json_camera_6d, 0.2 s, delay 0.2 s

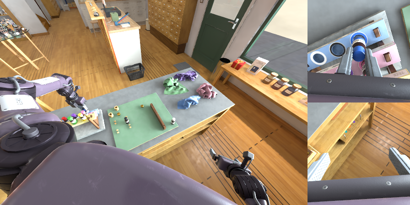R 369 283 542, 26 0 96, 91 32 -25, 110. L -543 47 796, 0 61 79, 100 6 -5, 22. Base. Camera 795, 0 -61 -79
{"right": {"position": [0.369, 0.283, 0.542], "rotation": [0.310, -0.947, -0.082, 0.913, 0.321, -0.251], "gripper": 0.110}, "left": {"position": [-0.543, 0.047, 0.796], "rotation": [0.083, -0.792, 0.604, 0.997, 0.065, -0.052], "gripper": 0.022}, "base": [0.000, 0.000, 0.000]}

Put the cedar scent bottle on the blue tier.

{"right": {"position": [0.369, 0.283, 0.542], "rotation": [0.310, -0.947, -0.083, 0.913, 0.321, -0.251], "gripper": 0.110}, "left": {"position": [-0.543, 0.053, 0.805], "rotation": [0.083, -0.793, 0.604, 0.997, 0.064, -0.052], "gripper": 0.000}, "base": [0.000, 0.000, 0.000]}
